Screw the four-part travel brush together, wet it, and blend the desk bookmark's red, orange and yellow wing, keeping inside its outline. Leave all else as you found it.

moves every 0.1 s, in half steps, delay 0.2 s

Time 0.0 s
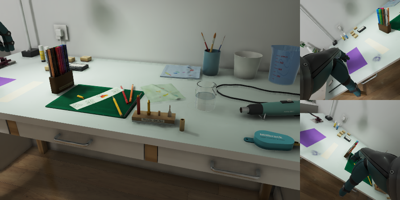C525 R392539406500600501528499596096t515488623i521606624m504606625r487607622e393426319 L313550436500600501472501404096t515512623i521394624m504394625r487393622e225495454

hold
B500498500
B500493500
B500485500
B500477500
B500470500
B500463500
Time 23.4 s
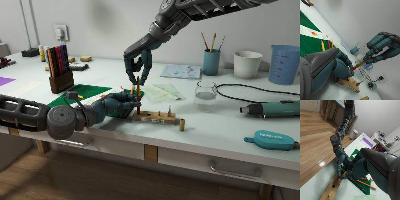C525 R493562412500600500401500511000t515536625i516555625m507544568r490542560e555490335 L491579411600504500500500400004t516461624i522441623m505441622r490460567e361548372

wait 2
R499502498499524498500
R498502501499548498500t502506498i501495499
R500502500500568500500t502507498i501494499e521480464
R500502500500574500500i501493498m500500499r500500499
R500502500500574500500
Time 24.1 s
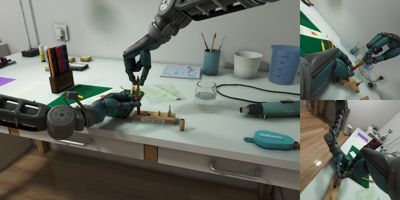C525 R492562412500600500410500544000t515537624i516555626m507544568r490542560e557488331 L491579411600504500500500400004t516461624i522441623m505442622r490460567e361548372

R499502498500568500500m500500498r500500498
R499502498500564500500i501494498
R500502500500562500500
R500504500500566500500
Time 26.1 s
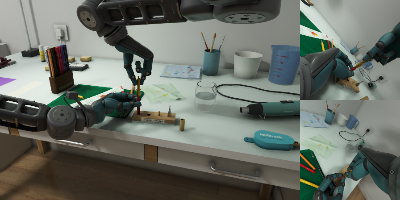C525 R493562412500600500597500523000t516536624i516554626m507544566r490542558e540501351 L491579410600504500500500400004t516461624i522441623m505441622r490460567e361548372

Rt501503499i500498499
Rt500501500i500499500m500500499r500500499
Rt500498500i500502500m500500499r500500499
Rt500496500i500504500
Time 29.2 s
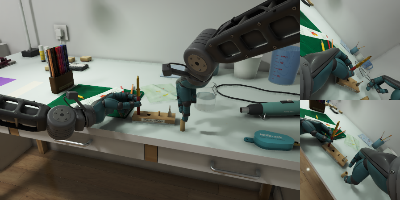C525 R525579395500600500492500600020t515522624i516571625m506544574r490540566e565487300 L491579411600504500500500400004t516461624i522441623m505442622r490460567e361548372

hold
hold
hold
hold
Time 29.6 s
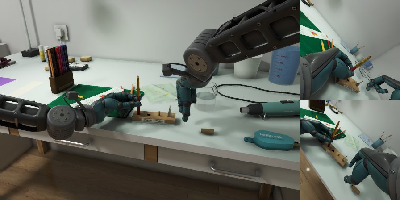C525 R525579395500600500492500600020t515522624i516571625m506544574r490540566e565487300 L491579411600504500500500400004t516461624i522441623m505442622r490460567e361548372

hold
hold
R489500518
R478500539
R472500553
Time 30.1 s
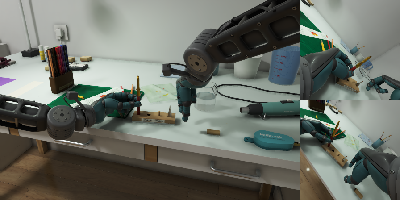C525 R525579396500600500492500600020t515522624i516571625m506544574r490540566e565487302 L491579410600504500500500400004t516461624i522441623m505442622r490460567e361548372

R475502547498500501500
R485502529
hold
hold
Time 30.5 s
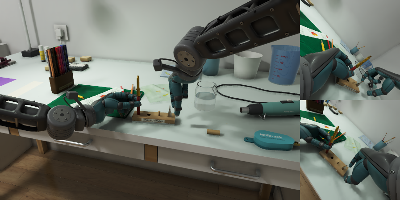C525 R519580405500600499492501600020t515522624i516571625m506544574r490540566e563489311 L491579411600504500500500400004t516461624i522441623m505442622r490460567e361548372

hold
hold
hold
hold
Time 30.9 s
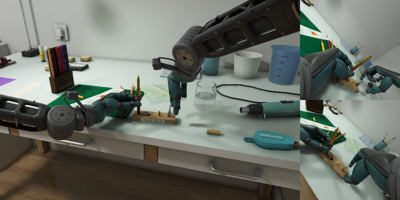C525 R520580405500600499492500600020t515522624i516571625m506544574r490540566e563489311 L491579411600504500500500400004t516461624i522441623m505442622r490460567e361548372

R517486490500502491500
R535476480499506483500
R549476468498512468500
R552486465496514458500
R548498467495516452500e500498504
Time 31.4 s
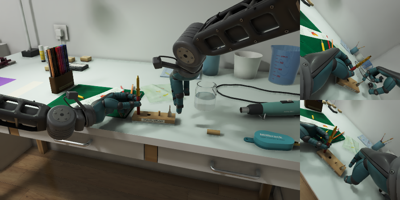C525 R526576402511599499496502600020t515522624i516571625m506544574r490540566e564488307 L491579411600504500500500400004t516461624i522441623m505442622r490460567e361548372

R544510471496518449500
R541516474496520449500
R540518473495520447500
R541520474495518447500
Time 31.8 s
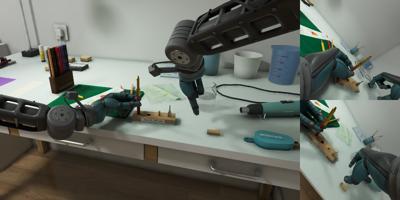C525 R535576396539592494508503600020t515522624i516571625m506544574r490540566e564489310 L491579411600504500500500400004t516461624i522441623m505442622r490460567e361548372

R537524476495516452500
R526534484497512466500
R511542490499506483500e485522534
R503532497499502494500
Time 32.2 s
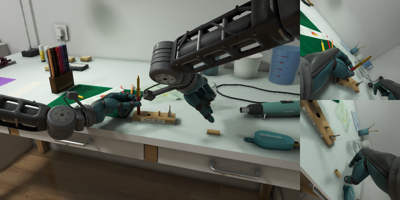C525 R544580391566574486521501598020t515522624i516571625m506544574r490540566e561495318 L491579411600504500500500400004t516461624i522441623m505442622r490460567e361548372

hold
hold
hold
hold
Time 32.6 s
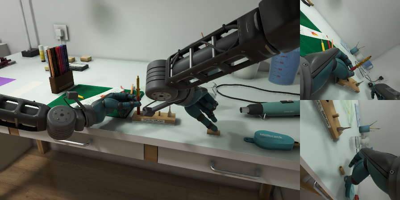C525 R545584390569571484522500597020t515522624i516571625m506544574r490540566e559497321 L491579411600504500500500400004t516461624i522441623m505442622r490460567e361548372

hold
hold
R500512500t500505500i500495500
R500524500
R499528498t500502500i500498500
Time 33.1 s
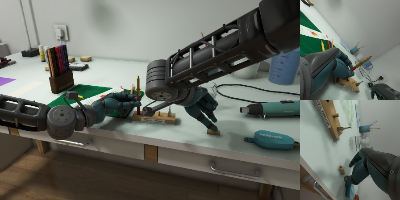C525 R545585390569571484522500597019t515523624i516570625m506544574r490540566e559497321 L491579411600504500500500400004t516461624i522441623m505442622r490460567e361548372

R499524498t500505499i500496499m500500499r500500499
R500518500t500499500i499500500m500499500r500500501
R500512500t500504499i500496499m500500499r500500499
R500506500t500504499i500495499m500500497r500500497
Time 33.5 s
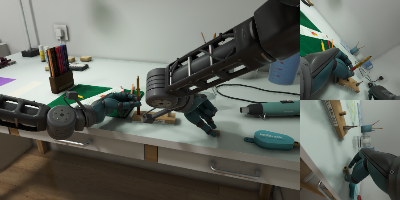C525 R545590390569571484522500597011t515528624i516566625m506543574r490540566e558499322 L491579411600504500500500400004t516461624i522441623m505442622r490460567e361548372

Rt500505499m500500497r500500497
Rt500501500i500498500m500500497r500500497
Ri500499500m500500497r500500497
Rt500500501r500501498
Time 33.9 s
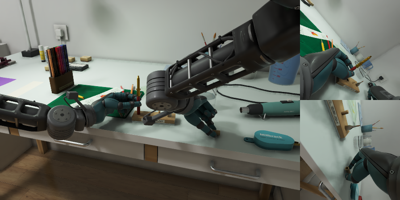C525 R545590390569571484522500598006t515532623i515562624m506543571r490540563e558500322 L491579411600504500500500400004t516461624i522441623m505442622r490460567e361548372

Rt500501500
Rt500501500
Rt500499500i500501500
Rm500500501r500500501
Rm500500502r500500502
Rt500498501i500502501
R500502500t501503500i501496500
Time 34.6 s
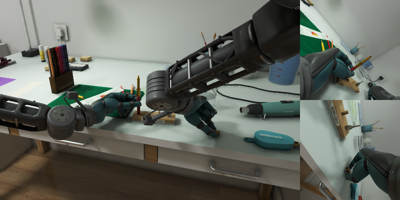C525 R545590390569571484522500598007t515530624i515563625m506543570r490541562e558500322 L491579411600504500500500400004t516461624i522441623m505442622r490460567e361548372

Rt501505499i501495499m500501498r500500498
Rt501506499i501494499m500500497r500500497
Ri501494499m500500497 L499500498
Rt500503499m500500497r500501497
Rt500504499
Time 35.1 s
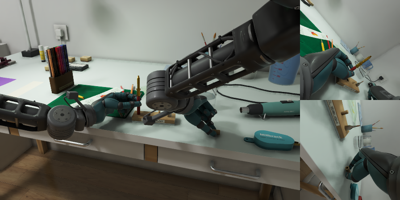C525 R545590390569571485522500598003t515534624i516560625m506544568r490541560e558500322 L491579411600504500500500400004t516461624i522441623m505442622r490460567e361548372

Ri500495499m500501498
hold
R499500498i501494498r500500499
R499494498t501505499
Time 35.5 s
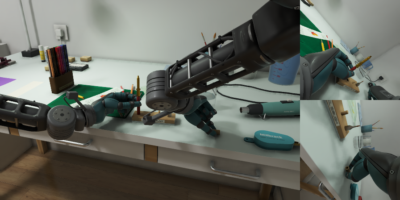C525 R545590390569571485522500598002t515535623i516560625m507545565r490542558e558500322 L491579411600504500500500400004t516461624i522441623m505442622r490460567e361548372

R499488498
R500482500t500503499i500498499
R503480501i500498500m500500501r500500502
R502480499m500499502
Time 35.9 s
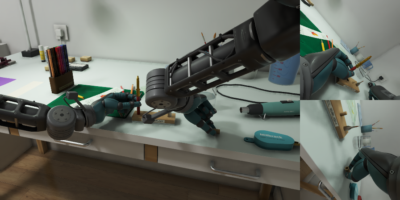C525 R545588390569571484522500598002t515534624i516559625m507545565r490542557e558499322 L491579411600504500500500400004t516461624i522441623m505442622r490460567e361548372

R500486500r500499502
Rt500502500m500500502
hold
hold
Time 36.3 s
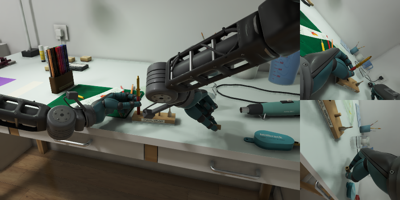C525 R545586390569571484522500598002t515534624i516560625m507544567r490541559e559498321 L491579411600504500500500400004t516461624i522441623m505442622r490460567e361548372

hold
Rt501504499i501496499r500500501
hold
hold
R493482503508504516500
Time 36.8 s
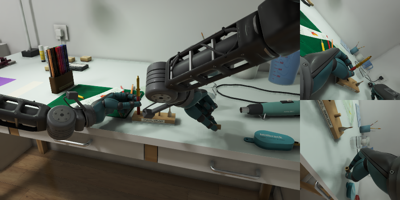C525 R545586390569571484522500598003t515534624i516559625m507544568r490541560e559498321 L491579411600504500500500400004t516461624i522441623m505442622r490460567e361548372

R484462508513506533500
R478444510520510548500e524460443
R474440510523510553500e522458434
R469436514526512556500
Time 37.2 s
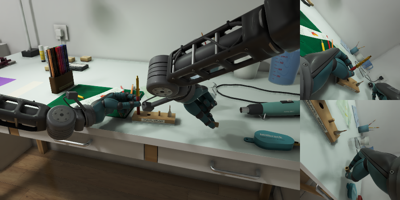C525 R542581391558581487525498597002t515534624i516559625m507544568r490541560e562493314 L491579411600504500500500400004t516461624i522441623m505442622r490460567e361548372

R465438514524512557500
R459440517524510557500
R455442521524510557500
R445444523524510557500
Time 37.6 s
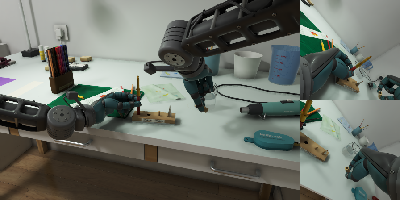C525 R534570394522598499534493594002t515534624i516559625m507544568r490541560e565487301 L491579411600504500500500400004t516461624i522441623m505442622r490460567e361548372

R437448525524512557500
R433450527524512557500
R433450527524512557500
R434452528526510556500
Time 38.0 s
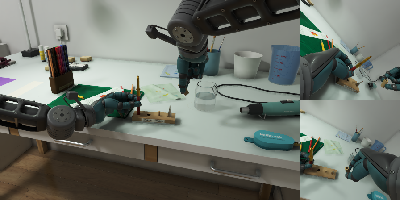C525 R520557401479596518545493589002t515534624i516559625m507544568r490541560e565485296 L491579411600504500500500400004t516461624i522441623m505442622r490460567e361548372

R431456528525510554500
R431472528519508546500e499510521
R431490528513506533500
R439506526510504522500
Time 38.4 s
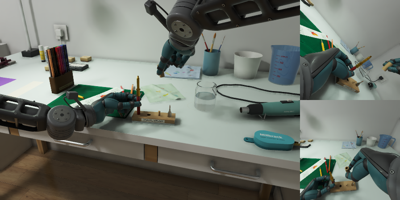C525 R506549406451580533552497585002t515534624i516559625m507544568r490541560e565486296 L491579411600504500500500400004t516461624i522441623m505442622r490460567e361548372

R448512520507504515500
R468510513
hold
hold
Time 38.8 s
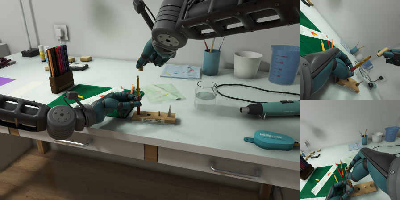C525 R494549411440570539555500584002t515534624i516559625m507544568r490541560e564491303 L491579411600504500500500400004t516461624i522441623m505442622r490460567e361548372

hold
hold
hold
hold
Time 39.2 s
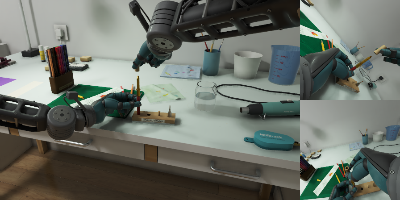C525 R494549411441570540555500583002t515534624i516559625m507544568r490541560e564491304 L491579411600504500500500400004t516461624i522441623m505442622r490460567e361548372

hold
hold
R502508499
R503516501
R503520501
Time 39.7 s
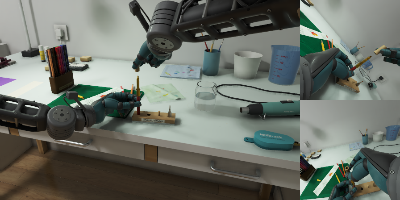C525 R494550411441570540555500583002t515534624i516559625m507544568r490541560e564492304 L491579411600504500500500400004t516461624i522441623m505442622r490460567e361548372

R501516502
R500518500
R499522498
R499530498
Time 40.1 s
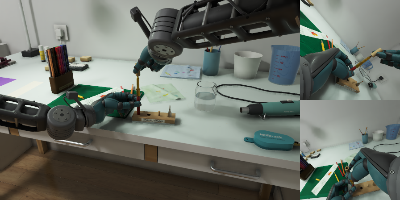C525 R494554411441570539555499584002t515534624i516559625m507544568r490541560e564493304 L491579411600504500500500400004t516461624i522441623m505442622r490460567e361548372

R499536498
R499540498
R502538499e497512508
R502524499
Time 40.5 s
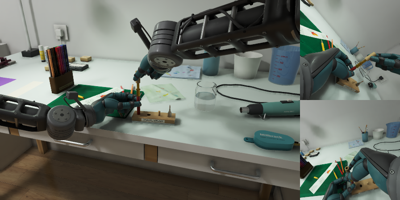C525 R494560411441570539555500584002t515534624i516559625m507544568r490541560e563496305 L491579411600504500500500400004t516461624i522441623m505442622r490460567e361548372

hold
hold
hold
hold
hold
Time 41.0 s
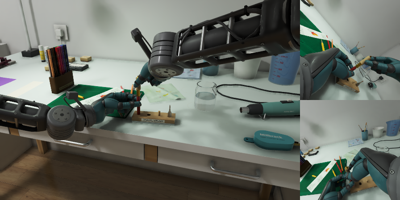C525 R494563411441570539555500584002t516534624i516559625m507544568r490541560e563497306 L491579411600504500500500400004t516461624i522441623m505442622r490460567e361548372

hold
Rt500502500i500498500
Rt501500500i500499500
Rt500498500i500502500
Rt500496500i500504500
Rt500496500i500505500
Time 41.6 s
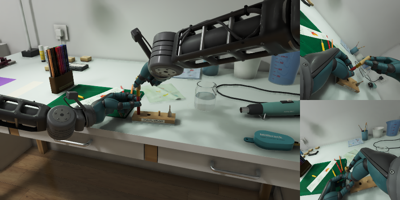C525 R494563411441570539555500584004t516533624i516560626m507544568r490541560e563497306 L491579411600504500500500400004t516461624i522441623m505442622r490460567e361548372

Rm500500501r500500501
Ri499503500m500499503r500499503
Rt499498500m500499504r500499504
Rm500499504r500499504
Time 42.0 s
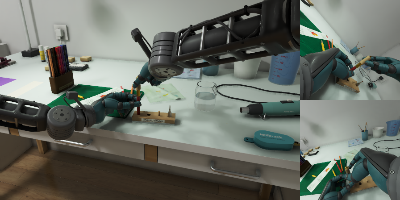C525 R494563411441570539555500584010t516529624i516565626m507544569r490541562e563497306 L491579411600504500500500400004t516461624i522441623m505442622r490460567e361548372

hold
Rm500500502
hold
Rm499501501
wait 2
R519496489499494494500t500496500i500504500m500500501
R536494479498486486500
